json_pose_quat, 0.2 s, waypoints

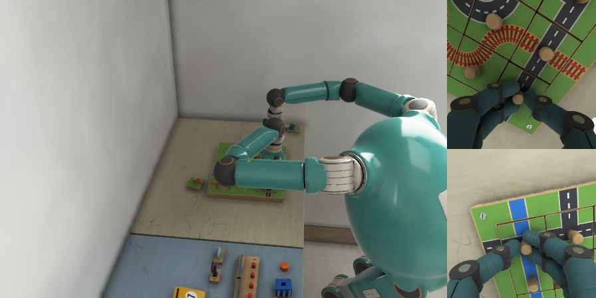R 576 -25 34, 0 1 -100, -53 85 1, 3, tips 0 -9 146, 12 10 147, -12 12 147. L 423 152 36, -2 8 -100, -39 -92 -6, 2, tips 0 10 146, 12 -10 147, -12 -9 147. Base. Camera -578 1251 1199, 62 -54 -56, -67 -74 -2
{"right": {"position": [0.576, -0.025, 0.034], "rotation": [0.001, -0.275, 0.961, 0.006], "gripper": 0.003, "thumb": [0.000, -0.009, 0.146], "index": [0.012, 0.010, 0.147], "middle": [-0.012, 0.012, 0.147]}, "left": {"position": [0.423, 0.152, 0.036], "rotation": [0.035, -0.980, 0.197, 0.017], "gripper": 0.002, "thumb": [0.000, 0.010, 0.146], "index": [0.012, -0.010, 0.147], "middle": [-0.012, -0.009, 0.147]}, "base": [0.000, 0.000, 0.000]}

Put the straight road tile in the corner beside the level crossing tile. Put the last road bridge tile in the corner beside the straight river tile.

{"right": {"position": [0.576, -0.026, 0.033], "rotation": [0.001, -0.271, 0.963, 0.008], "gripper": 0.000, "thumb": [0.000, -0.008, 0.145], "index": [0.012, 0.008, 0.147], "middle": [-0.012, 0.010, 0.146]}, "left": {"position": [0.423, 0.151, 0.035], "rotation": [0.031, -0.980, 0.198, 0.016], "gripper": 0.000, "thumb": [0.000, 0.007, 0.145], "index": [0.012, -0.007, 0.146], "middle": [-0.012, -0.008, 0.146]}}
